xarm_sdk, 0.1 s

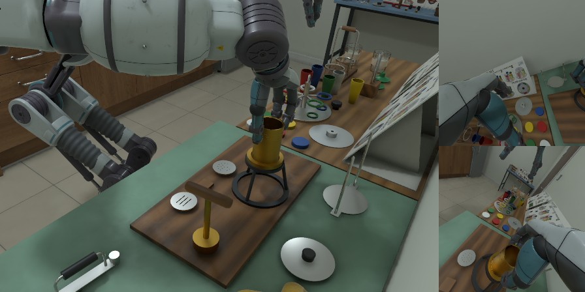R 706 -424 186, 1 -1 -100, 42 91 0, 68, tips 21 14 153, 34 102 155, 9 102 155. L 683 -120 344, 0 0 -100, -100 0 0, 119, tips 22 14 152, 30 -130 154, 6 -130 154. Camera 740 -1087 556, -17 82 -55, 97 24 6
right.set_servo_cartesian([705.7, -424.4, 186.2, -179.8, 0.5, 155.5])
right.set_gripper_position(488)
right.move_thumb(21.3, 13.7, 153.4)
right.move_index(34.0, 102.3, 154.8)
right.move_middle(8.9, 102.4, 154.6)
left.set_servo_cartesian([682.9, -120.4, 343.9, -180.0, 0.1, -90.0])
left.set_gripper_position(850)
left.move_thumb(21.5, 13.6, 151.9)
left.move_index(29.9, -129.6, 153.6)
left.move_middle(5.8, -130.2, 154.5)

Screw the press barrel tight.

right.set_servo_cartesian([707.2, -422.7, 185.1, -180.1, -0.4, 179.7])
right.set_gripper_position(486)
right.move_thumb(21.2, 13.9, 153.4)
right.move_index(33.7, 102.4, 154.7)
right.move_middle(8.9, 101.9, 154.5)
left.set_servo_cartesian([683.1, -120.0, 343.7, -180.0, 0.0, -90.0])
